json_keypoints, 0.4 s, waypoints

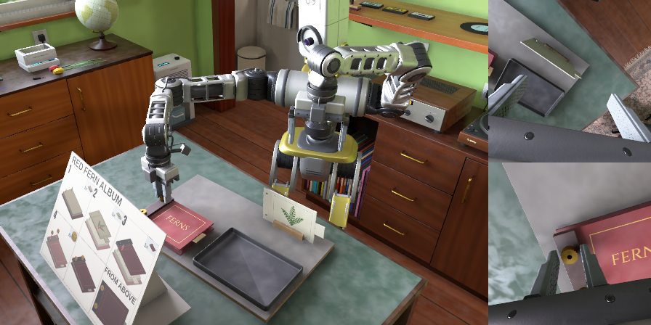R 487 -388 905, 0 0 -100, 45 89 0, 30. L 465 36 1151, 0 0 -100, 0 100 0, 110. Base. Camera 1416 117 1718, -80 -22 -56, -27 96 1
{"right": {"points": [487.7, -388.5, 1025.4, 476.1, -410.6, 905.4, 498.8, -366.2, 905.4]}, "left": {"points": [464.8, 35.5, 1271.1, 464.7, 100.5, 1151.1, 464.9, -29.5, 1151.2]}, "base": [0.0, 0.0, 0.000]}

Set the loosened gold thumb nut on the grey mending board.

{"right": {"points": [487.6, -388.7, 1025.2, 462.8, -391.9, 905.2, 512.2, -384.9, 905.2]}, "left": {"points": [464.8, 35.5, 1271.2, 464.7, 100.5, 1151.2, 464.9, -29.5, 1151.2]}}
